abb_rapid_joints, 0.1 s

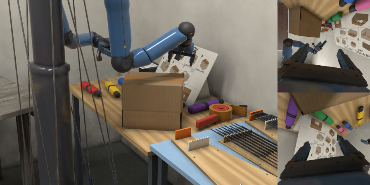R joints 32 -4 120 36 -100 -46, 452 -296 252, 47 38 -79, -47 87 14, 94. L joints 14 17 65 74 -109 -103, 489 106 221, -13 -97 -21, 99 -13 0, 94. Torso joints 781. Base. Camera -1313 -1307 821, 77 55 -34, 58 -81 0
T_ROB_R: MoveAbsJ [32.0,-3.8,120.3,35.9,-100.1,-45.6], vmax, fine, tool0;
T_ROB_R: g_MoveTo 94.0;
T_ROB_L: MoveAbsJ [13.7,16.8,65.3,74.3,-108.7,-102.7], vmax, fine, tool0;
T_ROB_L: g_MoveTo 93.5;
Set_torso [781.3];
Set_base [0.0,0.0,0.0];

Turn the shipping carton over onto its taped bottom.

T_ROB_R: MoveAbsJ [32.0,-3.9,120.5,35.9,-100.2,-45.5], vmax, fine, tool0;
T_ROB_L: MoveAbsJ [13.8,16.7,65.5,74.3,-108.7,-102.6], vmax, fine, tool0;
Set_base [-2.5,4.7,-2.0];
